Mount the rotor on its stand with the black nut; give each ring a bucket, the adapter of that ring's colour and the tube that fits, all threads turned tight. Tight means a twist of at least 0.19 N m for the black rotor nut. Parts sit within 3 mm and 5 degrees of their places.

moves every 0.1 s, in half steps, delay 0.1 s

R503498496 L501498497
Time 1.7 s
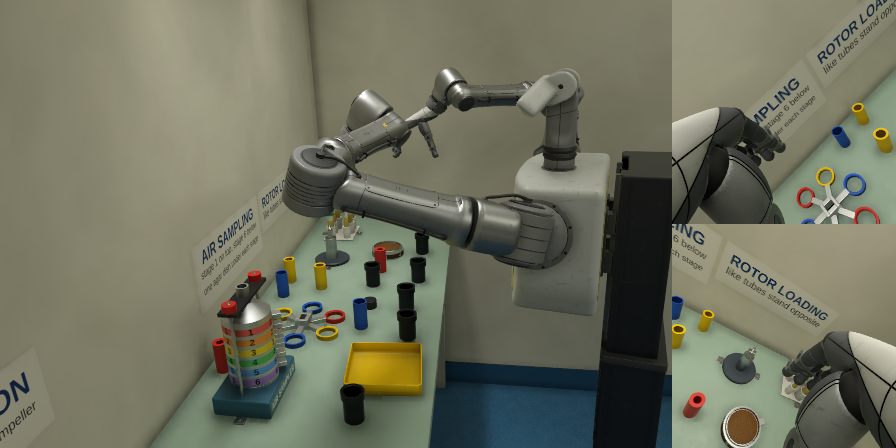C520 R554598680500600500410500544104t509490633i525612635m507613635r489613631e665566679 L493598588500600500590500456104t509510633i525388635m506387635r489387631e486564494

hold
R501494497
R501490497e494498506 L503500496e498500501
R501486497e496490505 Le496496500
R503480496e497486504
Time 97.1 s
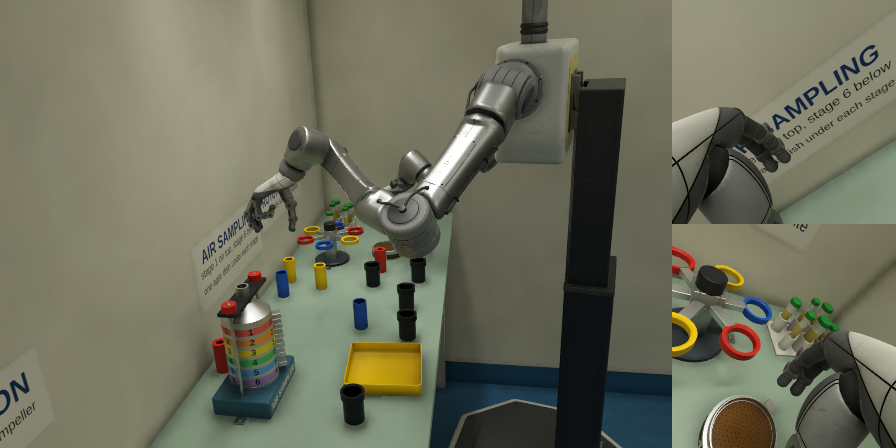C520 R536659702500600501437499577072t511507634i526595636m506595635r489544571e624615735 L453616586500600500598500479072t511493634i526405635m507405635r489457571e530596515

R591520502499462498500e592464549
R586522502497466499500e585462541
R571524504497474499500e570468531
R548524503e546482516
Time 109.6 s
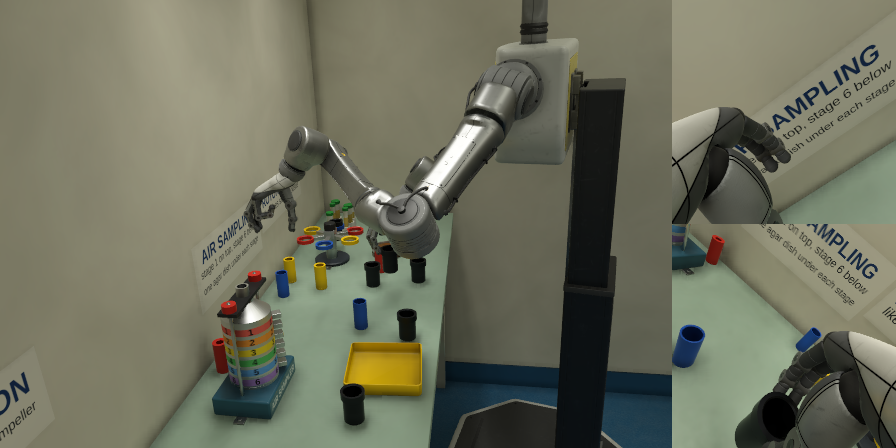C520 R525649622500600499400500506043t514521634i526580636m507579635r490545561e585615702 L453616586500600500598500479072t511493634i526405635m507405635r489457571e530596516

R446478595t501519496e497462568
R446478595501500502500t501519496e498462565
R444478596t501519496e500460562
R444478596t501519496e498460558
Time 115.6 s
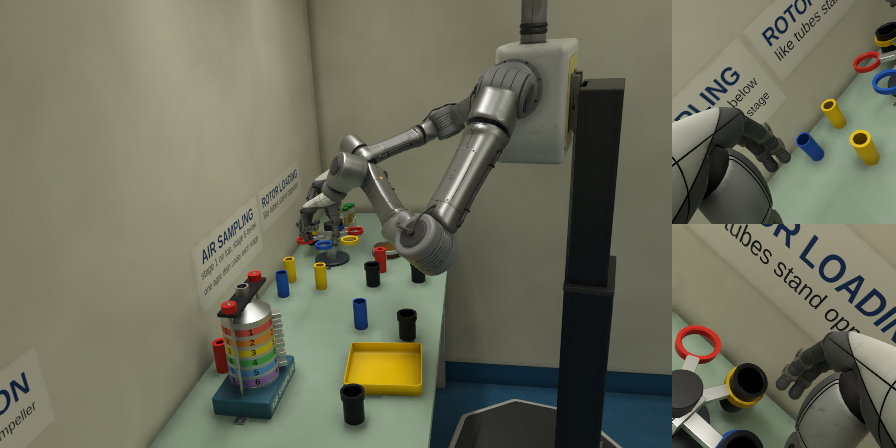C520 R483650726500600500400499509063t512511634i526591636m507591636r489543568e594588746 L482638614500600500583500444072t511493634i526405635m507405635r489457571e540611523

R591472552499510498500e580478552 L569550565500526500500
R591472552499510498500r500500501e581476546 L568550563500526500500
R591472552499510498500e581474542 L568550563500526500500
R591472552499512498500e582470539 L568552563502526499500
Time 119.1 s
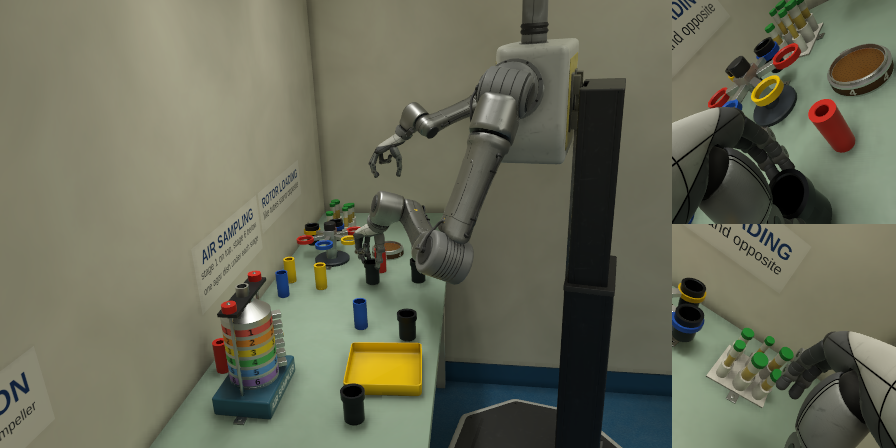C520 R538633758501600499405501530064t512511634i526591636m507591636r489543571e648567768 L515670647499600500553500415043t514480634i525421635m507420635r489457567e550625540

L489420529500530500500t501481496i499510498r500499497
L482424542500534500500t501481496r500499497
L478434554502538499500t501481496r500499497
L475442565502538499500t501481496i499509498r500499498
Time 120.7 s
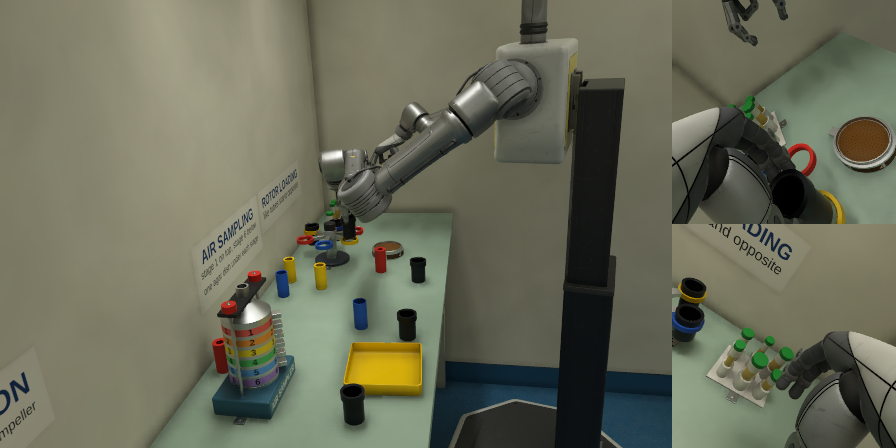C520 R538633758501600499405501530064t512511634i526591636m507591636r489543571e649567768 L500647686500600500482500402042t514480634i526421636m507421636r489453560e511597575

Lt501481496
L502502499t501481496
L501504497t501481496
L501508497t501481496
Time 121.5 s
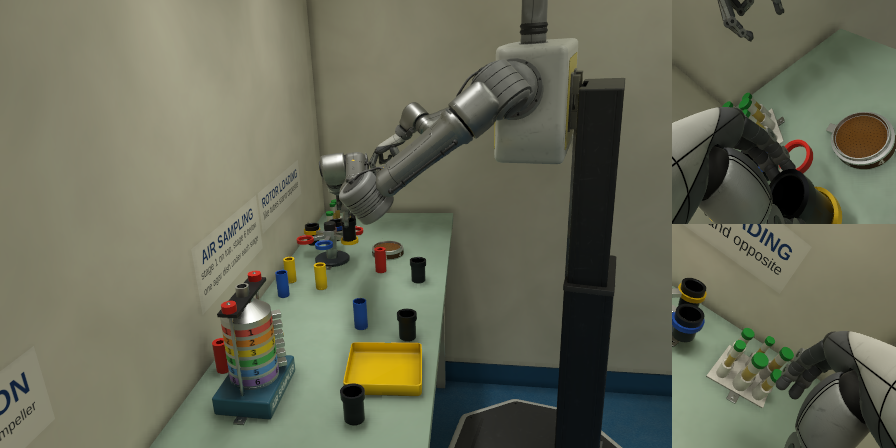C520 R538633758501600499405501530064t512511634i526591636m507591636r489543571e649567768 L499651686500600500482500402042t514480634i526421636m507421636r489453560e512599576

L501546497t501481496
L501540497t501481496
L501532497t501481496
L501516497t501481496
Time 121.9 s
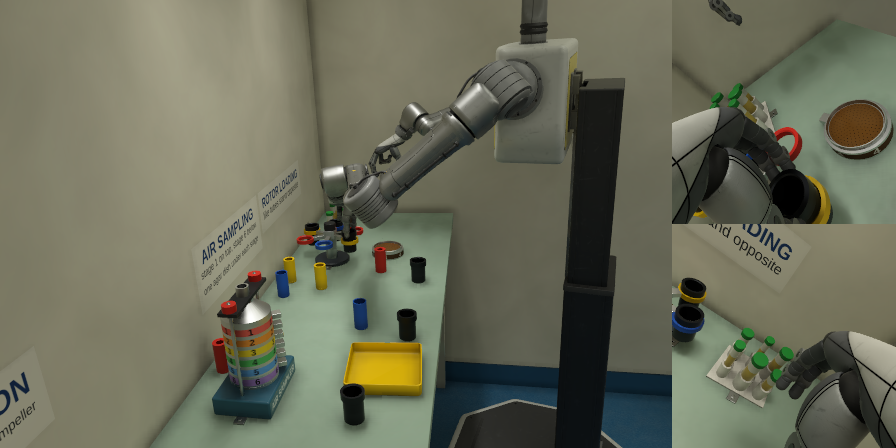C520 R538633758501600499405501530064t512511634i526591636m507591636r489543571e649567768 L499660686500600500482500402042t514480634i526421636m507421636r489453560e515602577

Lt501481496
L503500496t501481496
Lt501481496
Lt500486498i499507499m500507498
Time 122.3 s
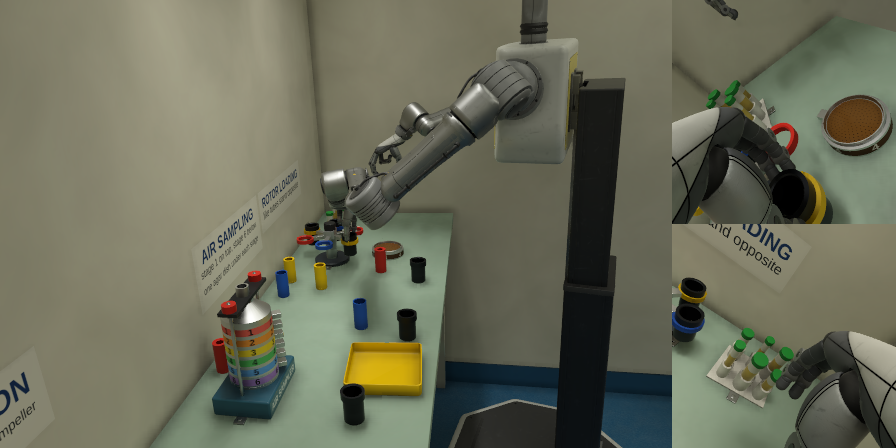C520 R538633758501600499405501530064t512511634i526591636m507591636r489543571e649567768 L499663686499600500482500402042t514480634i526422636m507421635r489453560e515603577

L501498497t500495500i500502500m500502500
Lt500501500i500499500m500499500
L501494497
L501490497i500499500m500499500
L503476496t500500499i500499500m500499500
L506464494500498500500t500502500i500497500m500497500
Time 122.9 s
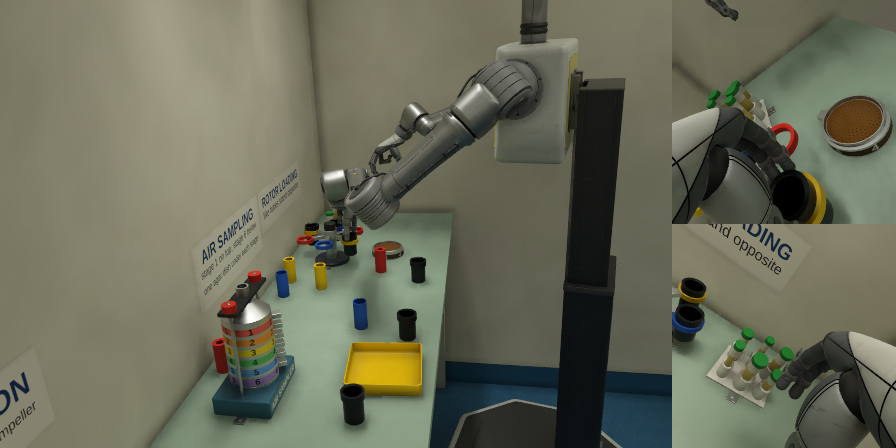C520 R538633758501600499405501530064t512511634i526591636m507591636r489543571e649567768 L499662686499600500482500402046t513482634i526420636m507419636r489453560e515603577

L525456479500490500500t499506500i500492500m500493500r500501503
L549460461500482500500t499509500i500490499m500491499r500501506
L572480444500474500500t498510500i500489500m500490500r500501506
L586500436502468499500i500492500m500492500r500501506
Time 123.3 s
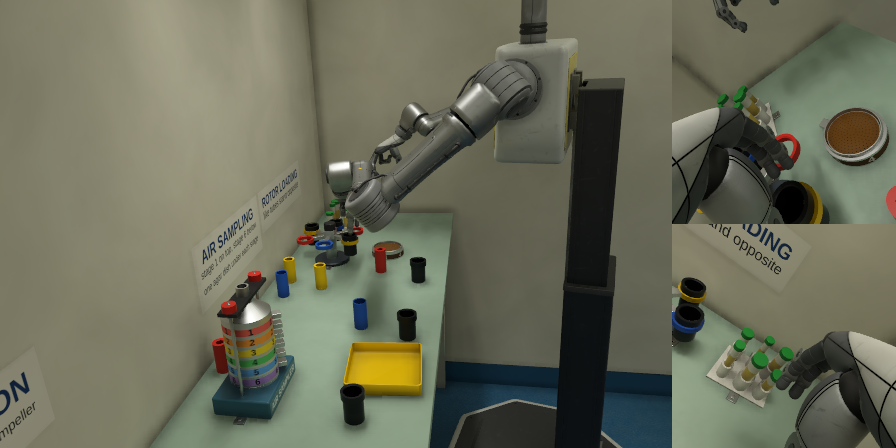C520 R538633758501600499405501530064t512511634i526591636m507591636r489543571e649567768 L504655682499600500488500401058t512487634i526413636m507412636r489454563e516604571

L591514433502466499500t499503500r500502505
L589520434500466500500
L589524434499466498500r500501502
L589524434499464498500
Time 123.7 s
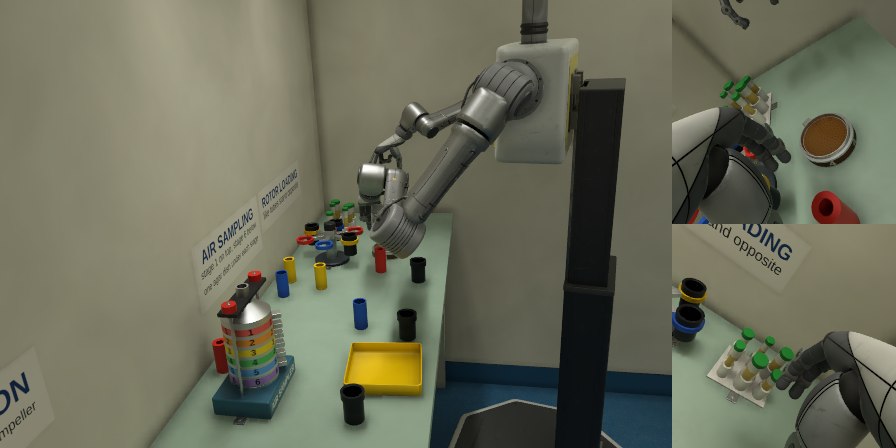C520 R538633757501600499405501530064t512511634i526591636m507591636r489543571e649567768 L521656669499600501512501401072t511493634i526405636m507405636r489456570e530617557

L589526434497466499500
L589528434498466501500
L580528441500470500500
L568528450500476500500
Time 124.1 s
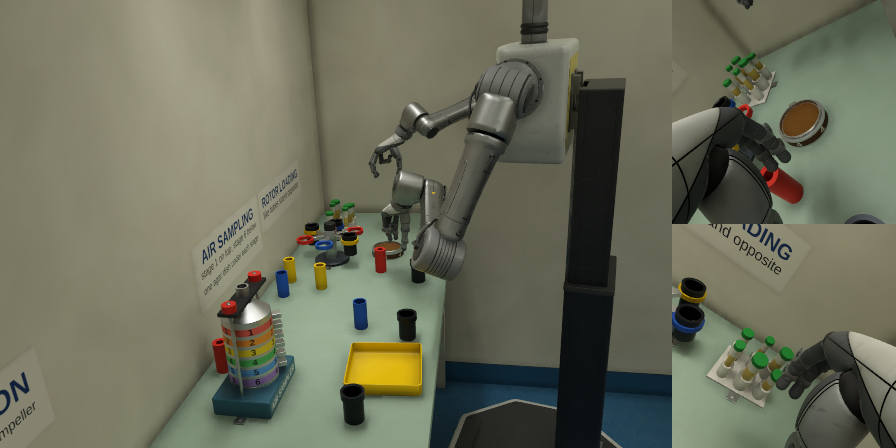C520 R538633758501600499405501530064t512511634i526591636m507591636r489543571e648567768 L539661656500600500536500407072t511493634i526405636m507405636r489457571e553628546

L547528465498486501500
L527524478498494501500
L512514489
hold
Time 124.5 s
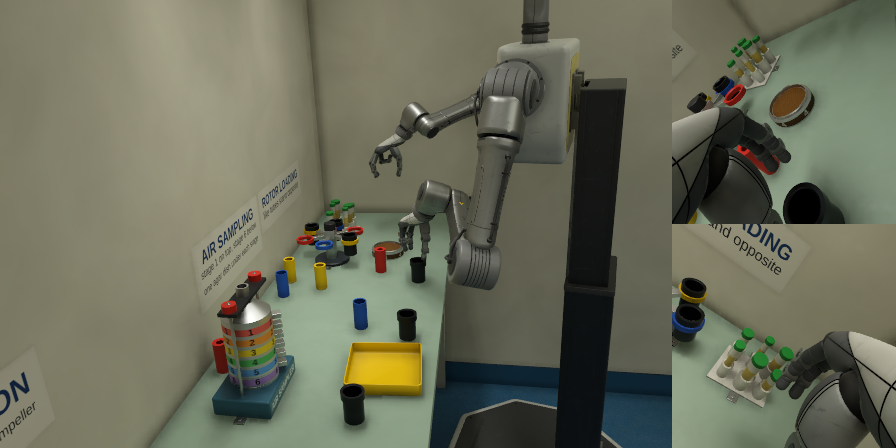C520 R538633758501600499405501530064t512511634i526591636m507591636r489543571e648567768 L549667649499600500547500411072t511493634i526405636m507405636r489457571e568632540

hold
hold
L501514497501500497500t500498500i500501500m500502500
L501528497t501495500i500505500m500505500
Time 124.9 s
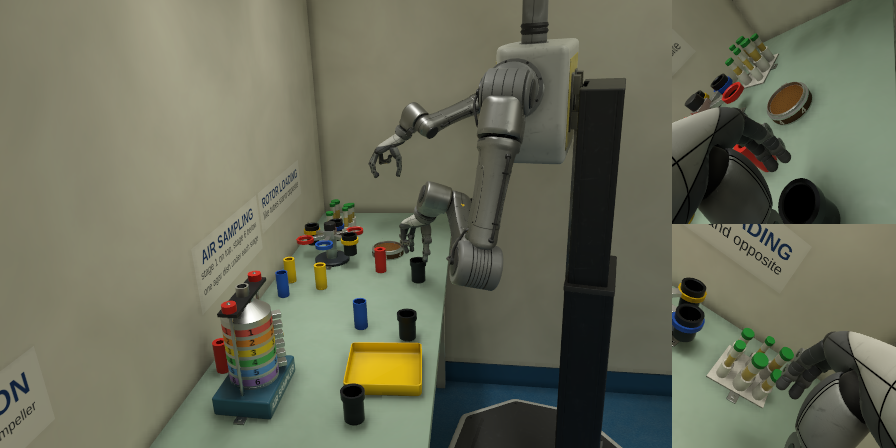C520 R538633758501600499405501530064t512511634i526591636m507591636r489543571e648567768 L550667648499600500546500411072t511493634i526405636m507405636r489457571e568632540

L501530497t501491500i500508500m500509500
L501520497t502490500i500510500m500510500
L501512497t502489500i500510500m500511500
Lt502490500i500511500m500507500
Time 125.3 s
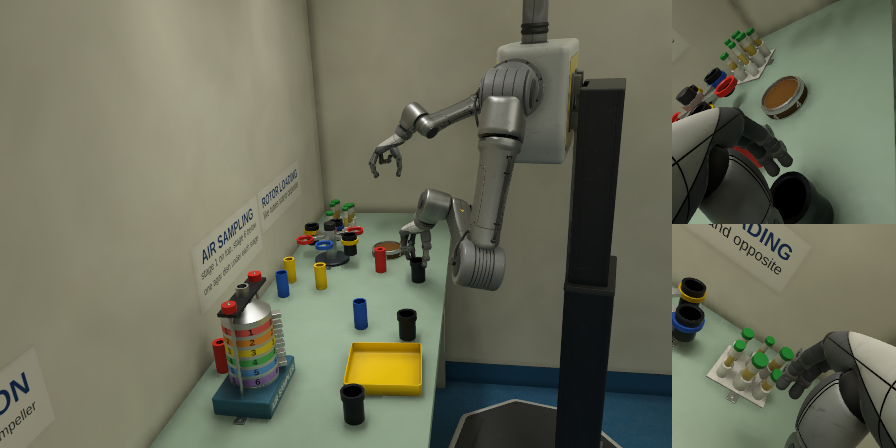C520 R538633758501600499405501530064t512511634i526591636m507591636r489543571e648567768 L550673648501600500546500411056t513485634i526413636m507413636r489457571e569632539

Lt500502500i500506500m500506500
Lt500501500i499501500m500501500
Lt500493499i499503499m500504499r500500499
L502496499t501483498i499505499m500505498r500500497
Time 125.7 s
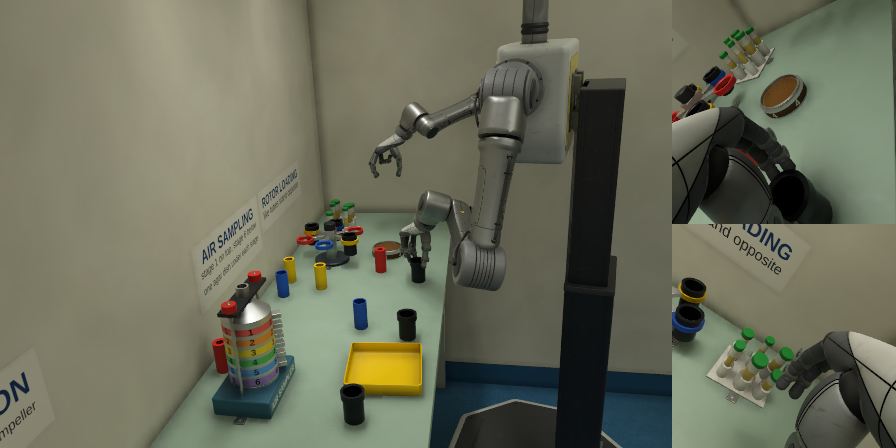C520 R538633758501600499405501530064t512511634i526591636m507591636r489543571e648567768 L550673648501600500547500411046t513483634i526420636m507420636r489457571e570632539

L500480500t502480496i499508498m500508497
L497462506t501482496r500500497
L485452531t501481496i499511498m499510497r500500497
L476448559500498500500t501481496r500500497
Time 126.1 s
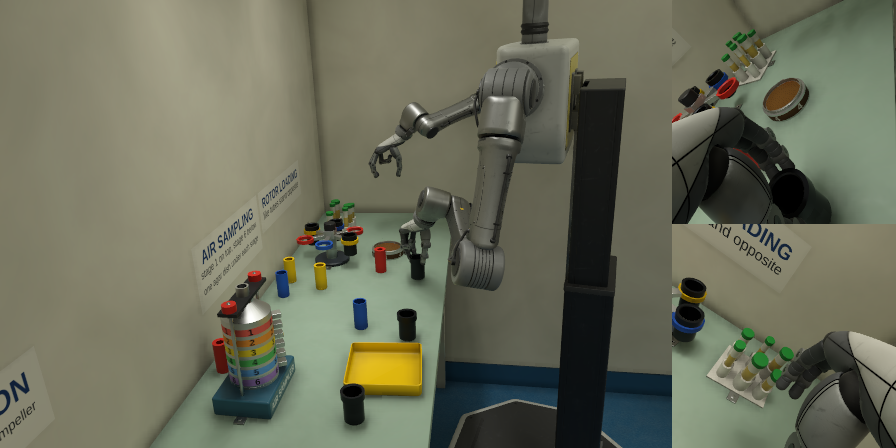C520 R538633758501600499405501530064t512511634i526591636m507591636r489543571e648567768 L549670649501600500547500411043t514479634i526420635m507420635r489457568e569632540

L466450583500496500500t501481496r500500497e450506599
L461454593t501481496r500499497
L455456596500498500500t501481496r500499497
L452456594500496500500t501481496r500499497
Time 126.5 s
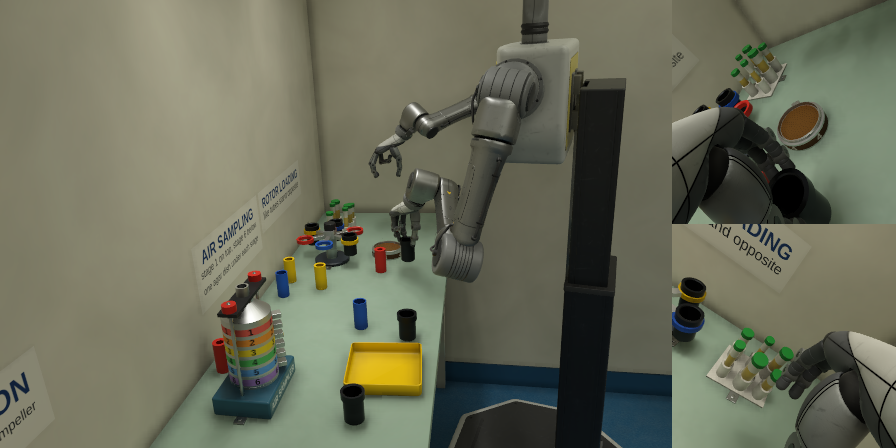C520 R538633758501600499405501530064t512511634i526591636m507591636r489543571e648567768 L543660665501600500548500412042t514479634i526421635m506421635r489456564e560633558

L444458589t501481496r500499498e432470596
L439458583501496502500t501481496e411452582
L430458579t501481496r500498499e398436571
L424458573503496501500t501481496e409434567
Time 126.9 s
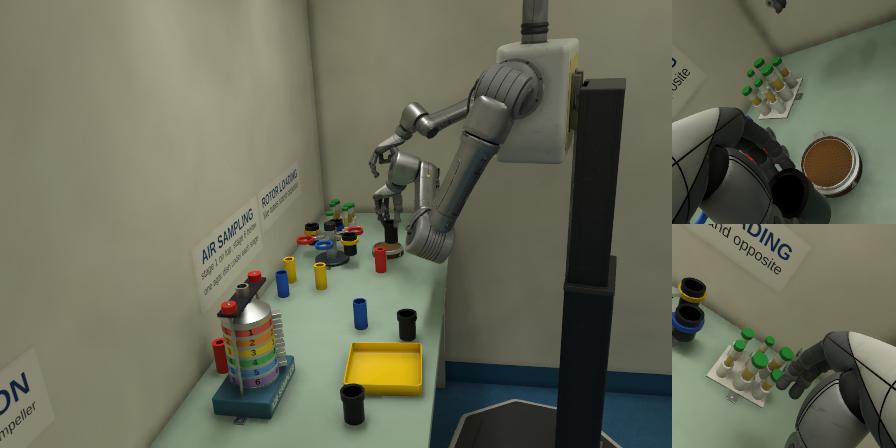C520 R538633758501600499405501530064t512511634i526591636m507591636r489543571e648567768 L532652684501600499550499413042t514479634i526421635m506421635r489455561e546627578

L418460567t501481496e414428560
L416464563503496501500t500481496e430432560
L419478557t500481496
L431494548t500481496
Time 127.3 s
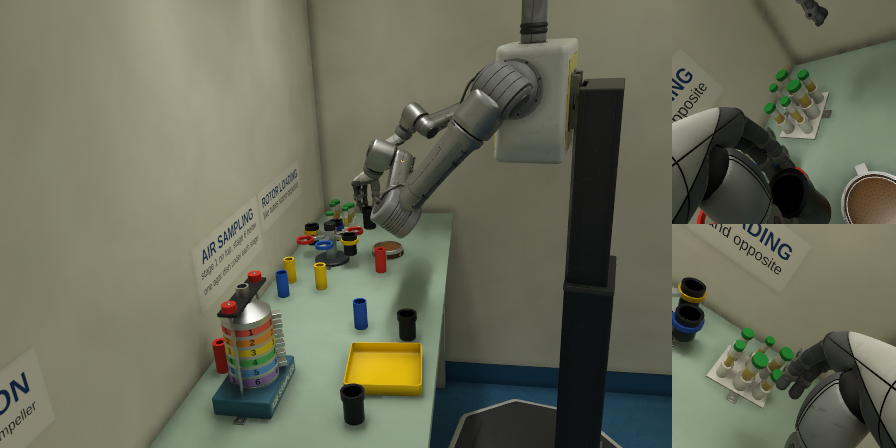C520 R538633758501600499405501530064t512511634i526591636m507591636r489543571e648567768 L515645700501600499552499415042t514479634i526421635m506421635r489453560e529613591

L453512531501498502500t500481496
L476522514t500481496i499510498
L494518501t500481496
L500506496503500501500t500481496
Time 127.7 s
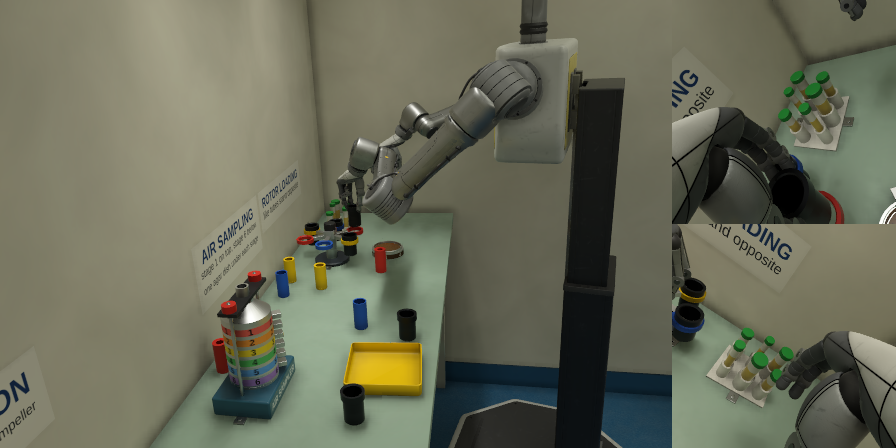C520 R538633758501600499405501530064t512511634i526591636m507591636r489543571e648567768 L505646708501600499553499415042t514479634i526421635m506421635r489453560e526608599

Lt500481496
L500498496t500481496
Lt500481496
Lt500481496
L500498496t500481496m501510498
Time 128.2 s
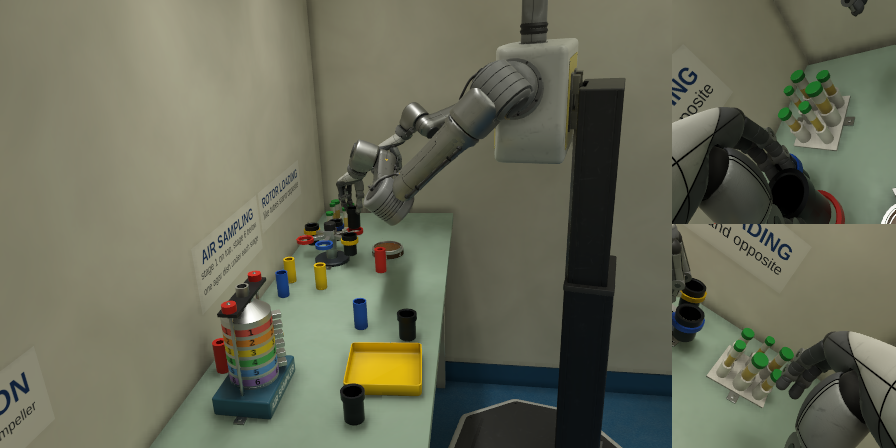C520 R538633758501600499405501530064t512511634i526591636m507591636r489543571e648567768 L504647708501600500553500415042t514479634i526421635m506421635r489453560e527609598

Lt500481496
Lt500481496
Lt499481496
Lt500481496m499510497
Lt500481496
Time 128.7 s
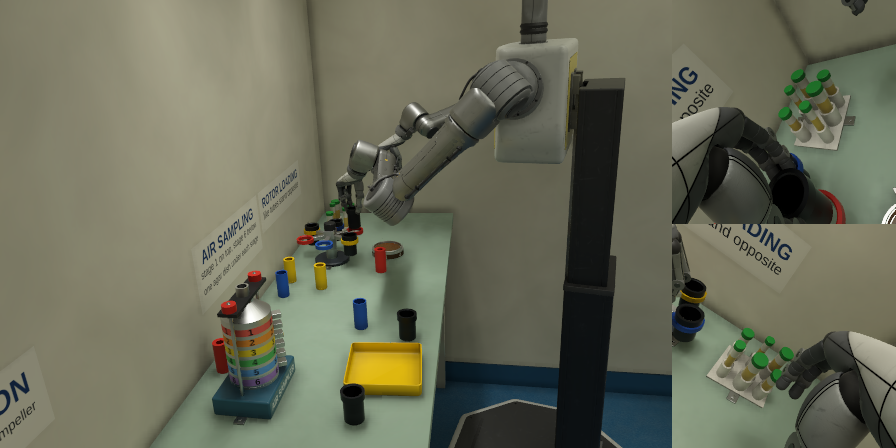C520 R538633758501600499405501530064t512511634i526591636m507591636r489543571e648567768 L504647707501600500553500415042t514479634i526421635m507421636r489453560e527609598

L500498496t500481496
L500502496t500481496
L502508495t500481496
L503512496t500481496
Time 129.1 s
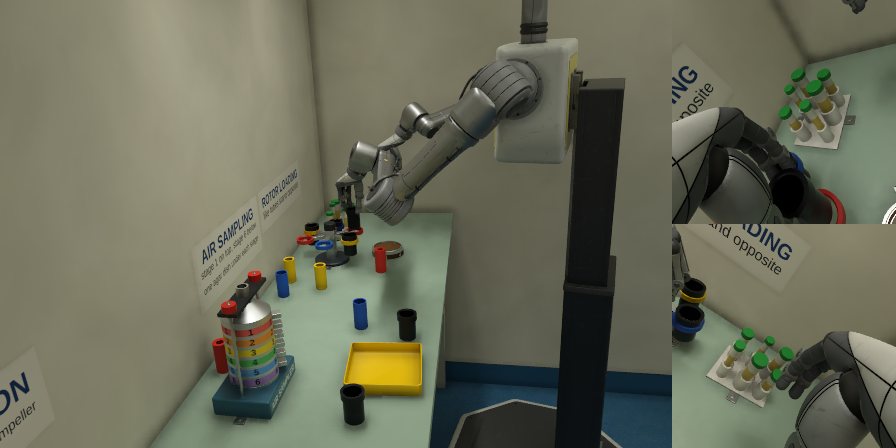C520 R538633758501600499405501530064t512511634i526591636m507591636r489543571e648567768 L504648707501600500553500415042t514479634i526421635m507421636r489453560e527609598

L503518496t499481496
L502528499t499481496
L503538496t499481496
L503544496t499481496
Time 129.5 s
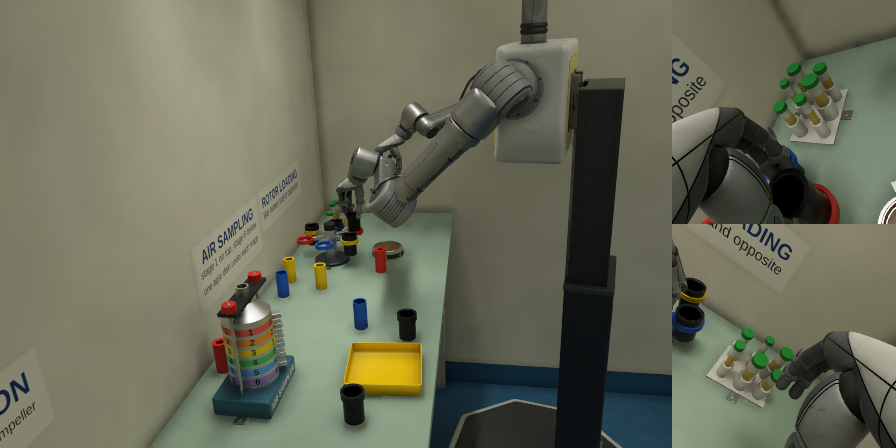C520 R538633758501600499405501530064t512511634i526591636m507591636r489543571e648567768 L504653707501600500553500415042t514479634i526421635m507421636r489453560e528610598

L503542496t499481496
L503538496t499481496
L503524496t499481496
L501510497t499481496
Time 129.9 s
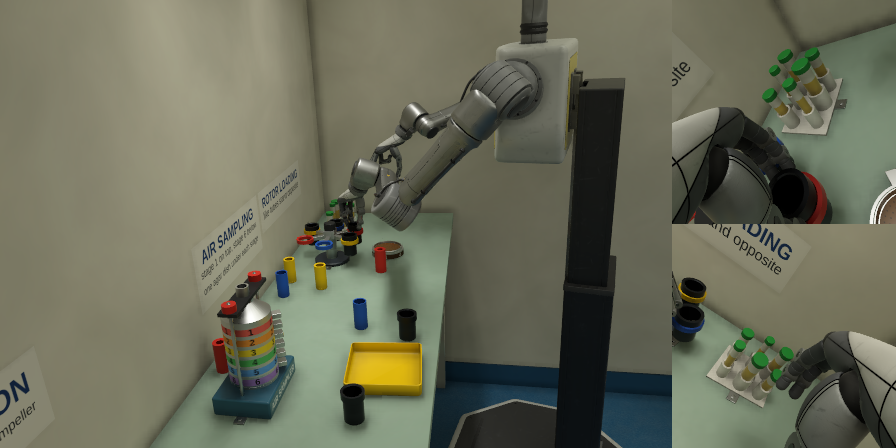C520 R538633758501600499405501530064t512511634i526591636m507591636r489543571e648567768 L504662707501600500553500415042t514479634i526421635m507421636r489453560e531613598

L501500497t499481496
Lt499481496
Lt499481496
Lt499481496
Lt499481496
Lt499490498i499505499m500505499
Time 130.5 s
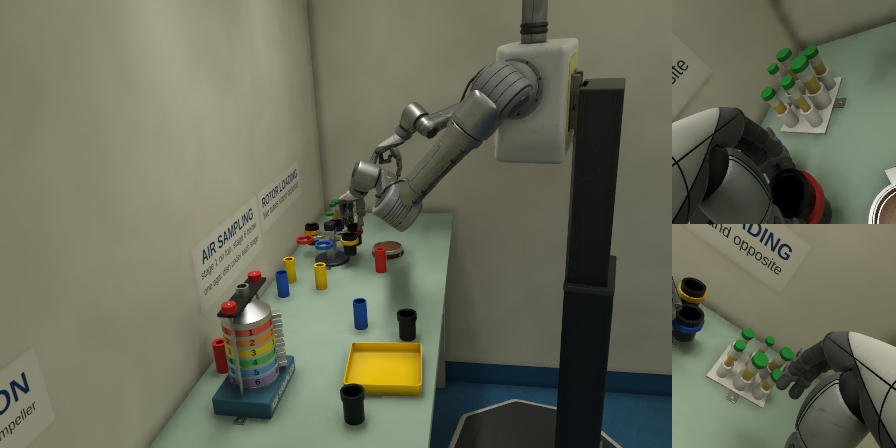C520 R538633758501600499405501530064t512511634i526591636m507591636r489543571e648567768 L504663707500600500553500415042t514479634i526421635m507421635r489453560e532613598

L501498497t500501500i500501500m500501500
L501496497i500499500m500499500
L501494497
L501484497t500499500i500498500m500498500
L501468497t500501500e485486502
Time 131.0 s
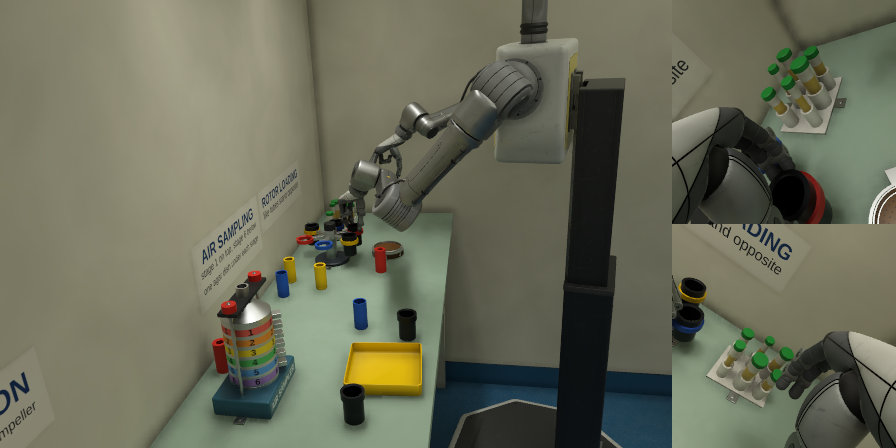C520 R538633758501600499405501530064t512511634i526591636m507591636r489543571e648567768 L504662707501600500553500415046t513482634i526420635m507419635r489453560e532613597

L505456481t499504500i500495500m500495500
L509452456500498500500t499507500i500492500m500491500r500502505
L515462425t498509500i499489500m500489500r500503507
L519476404500496500500t499508500i499490500m500490500r500503507
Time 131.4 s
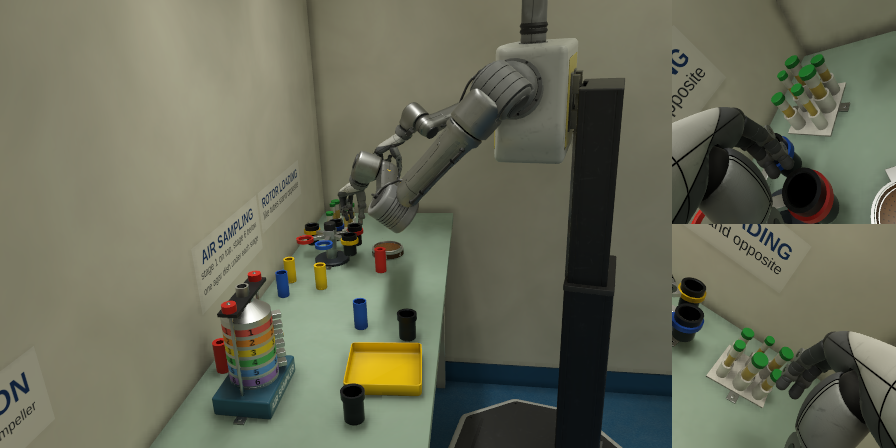C520 R538633758501600499405501530064t512511634i526591636m507591636r489543571e648567768 L505654702500600501554500416058t512487634i526413635m507412635r489455563e529612593

L523494393r500501506
L521504390499496498500
L521510390497496499500r500500503e511516402
L521510390497496499500e515510400
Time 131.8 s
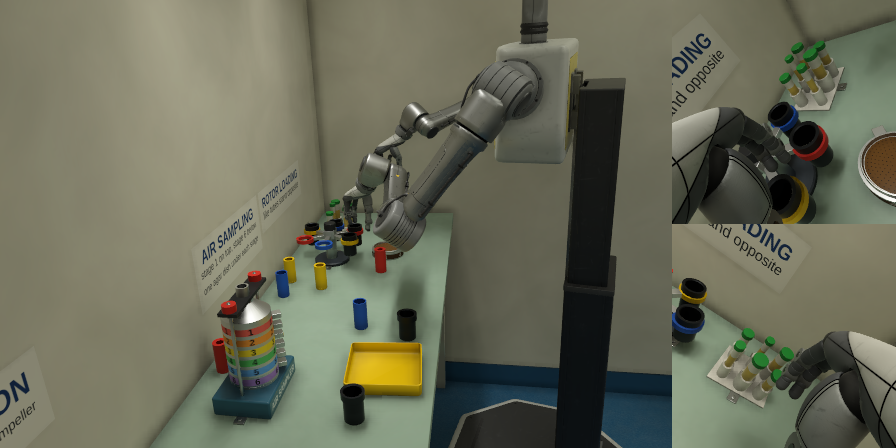C520 R538633757501600499405501530064t512511634i526591636m507591636r489543571e648567768 L509653680500600501556501417072t511493634i525405635m507405635r489456570e530617574

L522510389499496498500e521508399
L522510389499496498500e525504398
L522512389497496499500e530500398
L522512389498496501500e533494399
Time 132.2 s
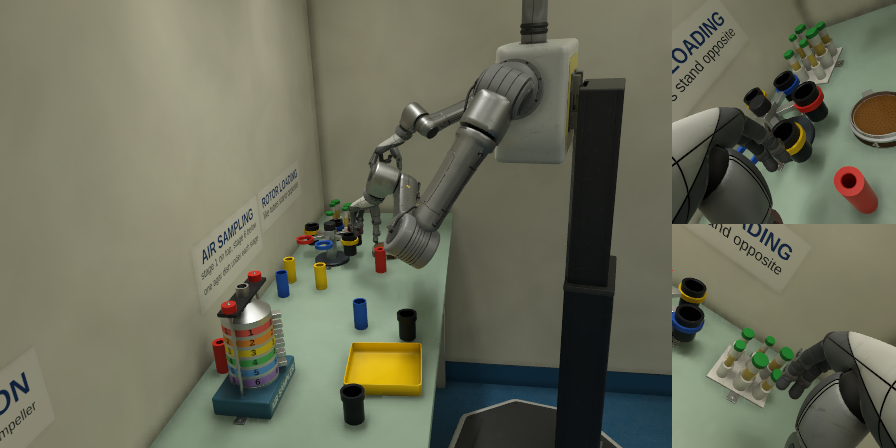C520 R538633758501600499405501530064t512511634i526591636m507591636r489543571e648567768 L514655658500600501558500419072t511493634i525405635m507405635r489457571e535619553

L522512389500496500500
L523510391499496498500
L522510391499496498500
L522510391500496500500
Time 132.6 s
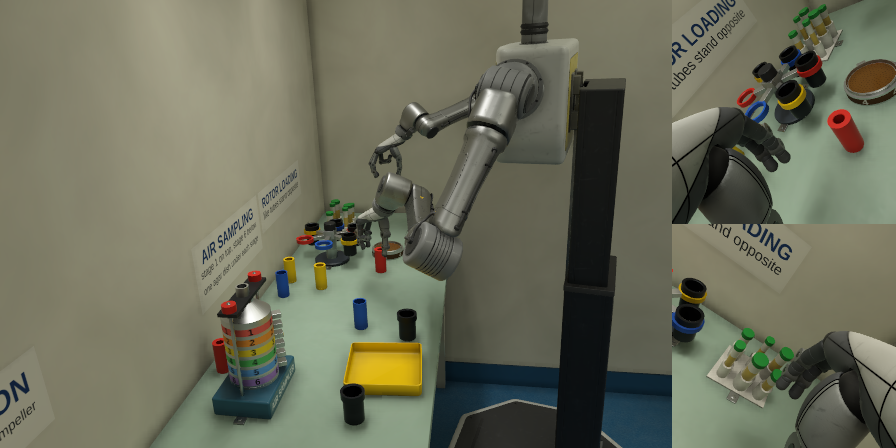C520 R538633758501600499405501530064t512511634i526591636m507591636r489543571e648567768 L518657636500600500561500421072t511493634i525405635m507405635r489457571e543617531

L521510390498496501500
L522510391497496499500
L522512391499496498500e547440405
L522510391500496500500e551434407
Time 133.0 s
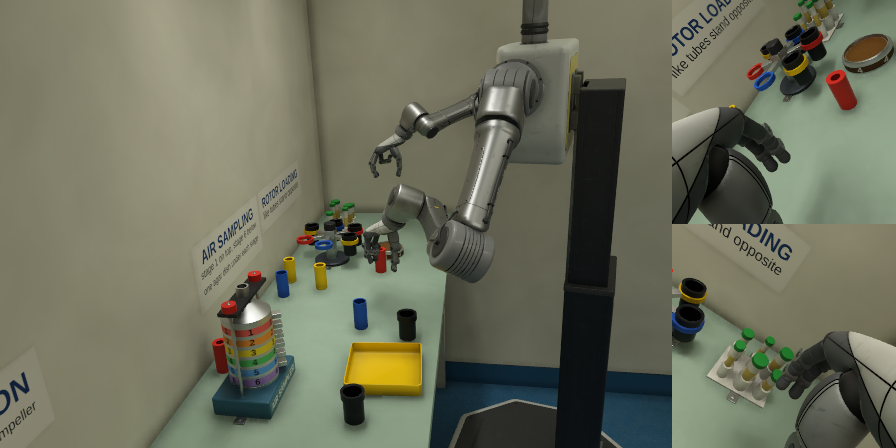C520 R538633757501600499405501530064t512511634i526591636m507591636r489543571e648567768 L522659613500600500563500422072t511493634i525405635m507405635r489457571e554610509

L522510391500496500500e555430414
L523510393500496500500e557426422
L522512391498496501500e557422429
L523514393498496501500
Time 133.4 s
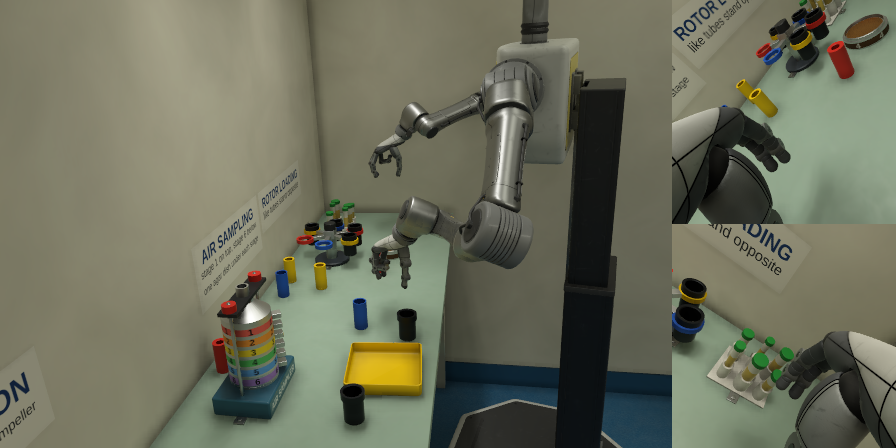C520 R538633757501600499405501530064t512511634i526591636m507591636r489543571e648567768 L527661591500600501565500424072t511493634i525405635m507405635r489457571e566595491

L521516399500496500500
L518516410500496500500
L516518431
L509520456
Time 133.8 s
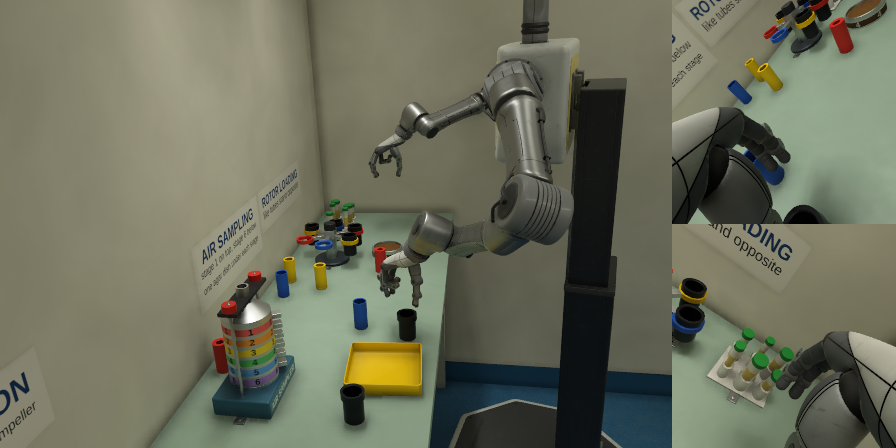C520 R538633757501600499405501530064t512511634i526591636m507591636r489543571e648567768 L530664571500600501567500426072t511493634i525405635m507405635r489457571e578580479

L505516476
hold
hold
hold
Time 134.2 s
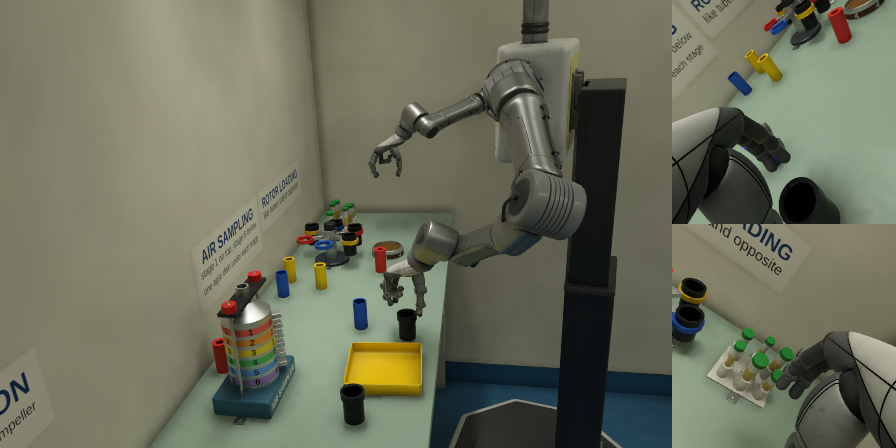C520 R538633757501600499405501530064t512511634i526591636m507591636r489543571e648567768 L531667567500600500567500426072t511493634i525405635m507405635r489457571e582577478

hold
hold
hold
L503500501
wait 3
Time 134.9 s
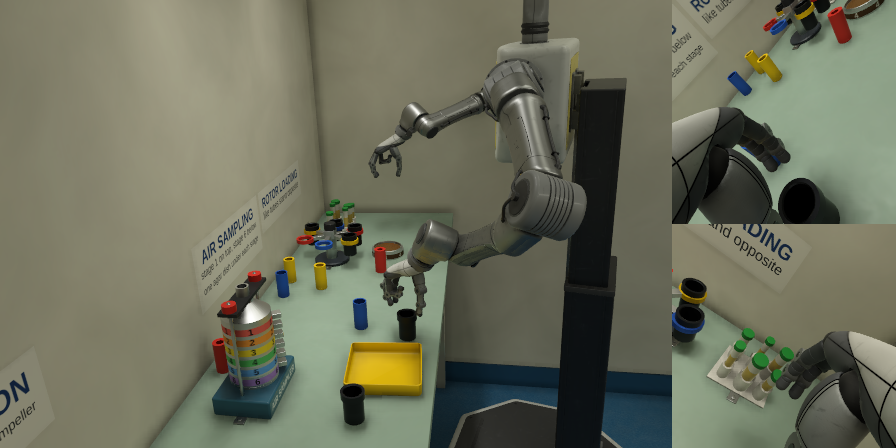C520 R538633757501600499405501530064t512511634i526591636m507591636r489543571e648567768 L531667567500600500567500426072t511493634i525405635m507405635r489457571e582578478

L502514499t501496500i500503500m500503500
L502528499t501493500i500507500m500507500
L503530501t502490500i500510500m500510500
L503522501t502489500i500511500m500511500
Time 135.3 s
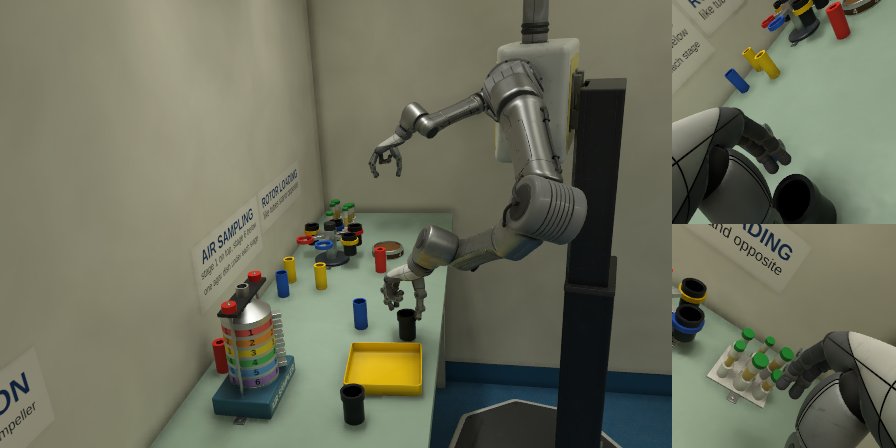C520 R538633757501600499405501530064t512511634i526591636m507591636r489543571e648567768 L531671567500600500567500426063t512489634i525410635m507409635r489457571e583580479

Lt502490500i500511500m500511500
Lt499500500i500501500m500501500
Lt500497499i500500499m500501499r500500499
Lt500489498i500503499m500503498r500500497
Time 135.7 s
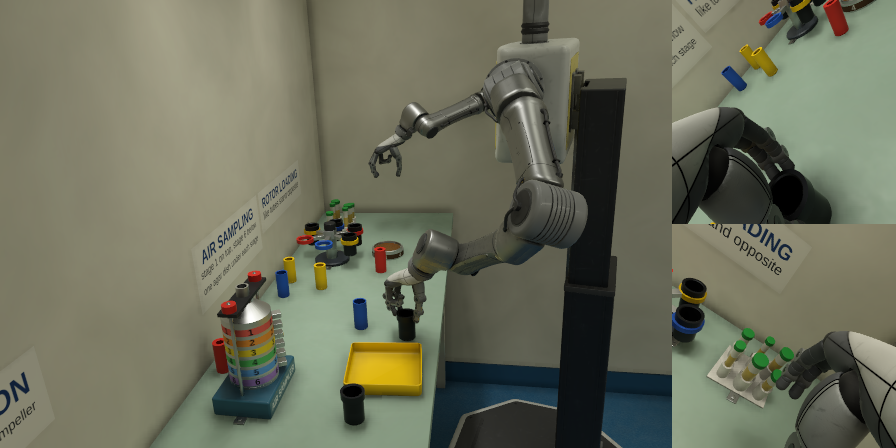C520 R538633757501600499405501530064t512511634i526591636m507591636r489543571e648567768 L531673568500600500567500426048t513482634i525418635m507417636r489457571e584582480

Lt501481497i499510499m500510498
L502496499t501483497m500510498r500500497
L502482499t501483497i499510499m500511498r500500497
L497462504t501483497r500500497
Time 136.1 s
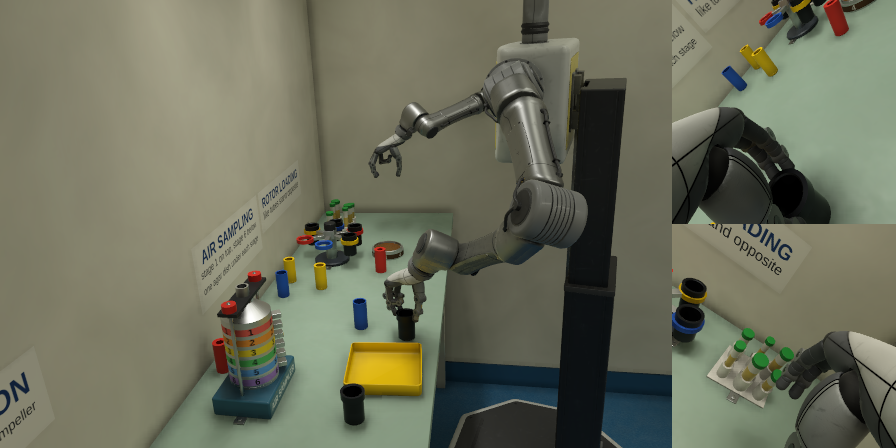C520 R538633757501600499405501530064t512511634i526591636m507591636r489543571e648567768 L531673568500600500567500426043t514479634i525420635m507419635r489457568e584582480

L488446527t501482497r500500497
L477440552500498500500t501482496r500499497
L465446577t501482496r500499497
L458456593t501482496r500499497
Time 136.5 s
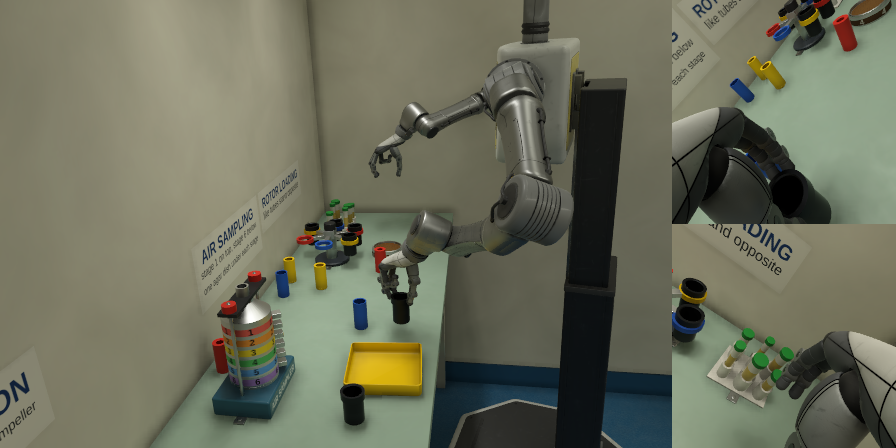C520 R538633757501600500405501530064t512511634i526591636m507591636r489543571e648567768 L528662575500600500568500427043t514479634i526420635m507419635r489456564e578580480

L454468602500500500500t501482496e412562559
L454474602t501482496r500499498e413566570
L454476602500498500500t501482496e416566579
L454476602t501482496r499498499
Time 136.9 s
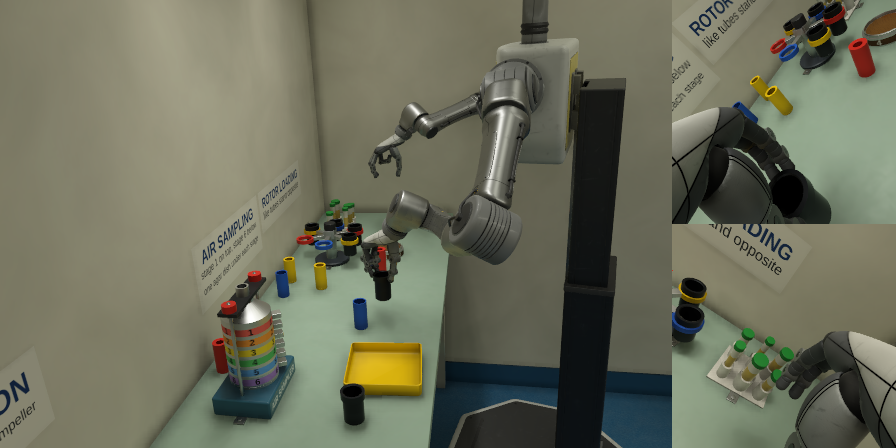C520 R538633757501600500405501530064t512511634i526591636m507591636r489543571e648567768 L518656596500600500568499427043t514479634i526420635m507419635r489455561e561592491

L452474603t501482496
L452476603t501482496
L454476602501498502500t501482496
L454476602t501482496
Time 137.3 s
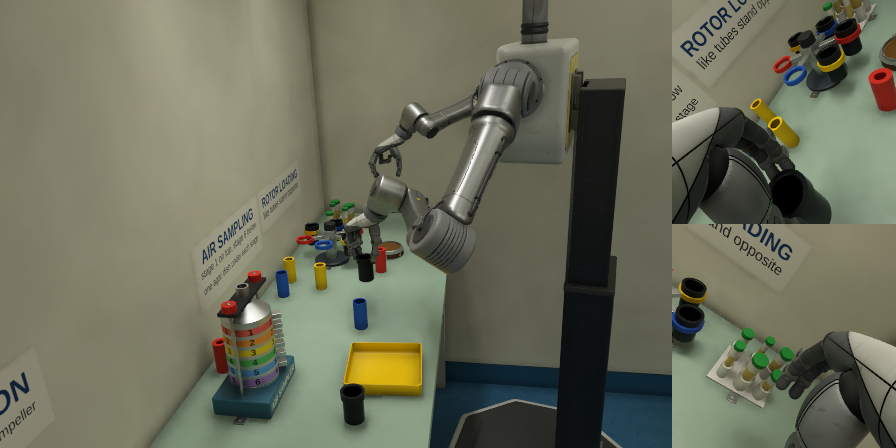C520 R538633757501600500405501530064t512511634i526591636m507591636r489543571e648567768 L508652617500600499569499427043t514479634i526420635m507419635r488453560e545603509

L454476602t501482496
L454476602502498499500t501482496
L453476600t501482496e442506604
L451476601501498502500t501482496e444498605
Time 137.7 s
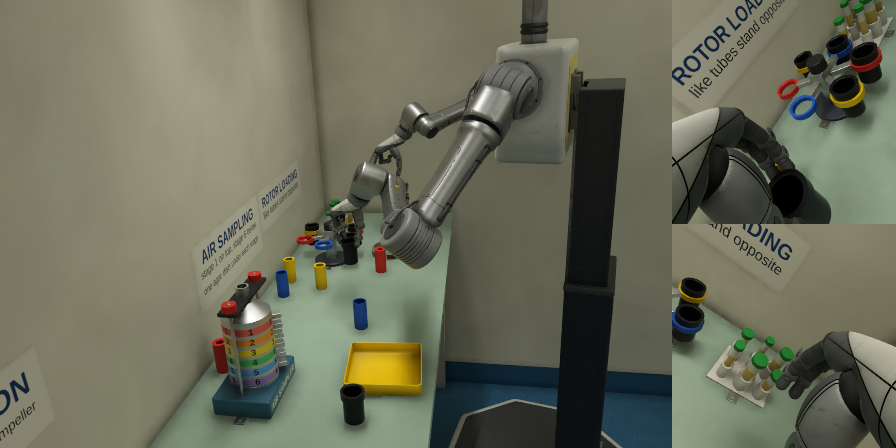C520 R538633758501600500405501530064t512511634i526591636m507591636r489543571e648567768 L498648639501600500570499429043t514479634i526420635m507419635r488453560e532609531

L453476600t501482496
L453476600t501482496
L453478600501498502500t501482496
L454484597t501482496
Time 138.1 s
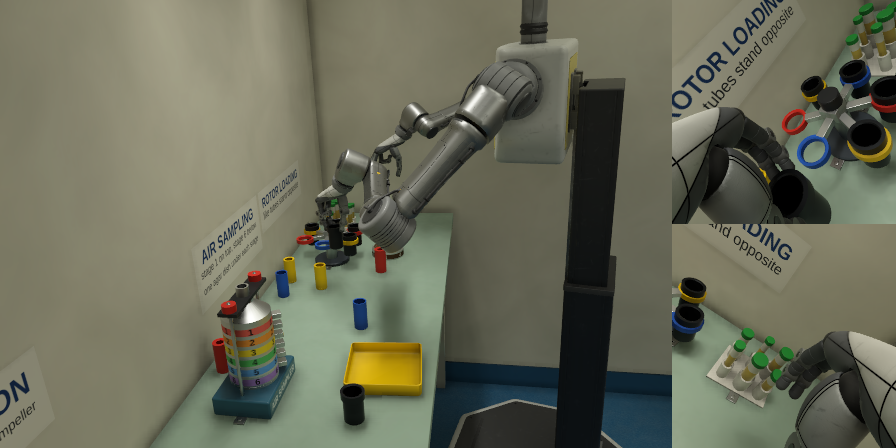C520 R538633758501600499405501530064t512511634i526591636m507591636r489543571e648567768 L488643660501600499570499429043t514479634i526420635m507419635r488453560e522608553

L459498590503498501500t501482496
L464510575t501482496
L475522546t501482496
L488526520t501482496
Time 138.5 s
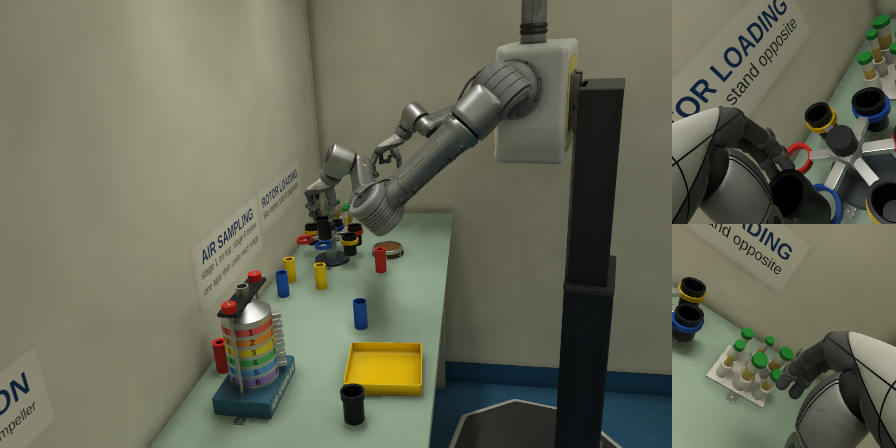C520 R538633758501600499405501530064t512511634i526591636m507591636r489543571e649567768 L479644678501600499571499430043t514479634i526420635m507419635r488453560e517606573

L497518502t501482496
Lt501482496
Lt501482496
L501498497t501482496
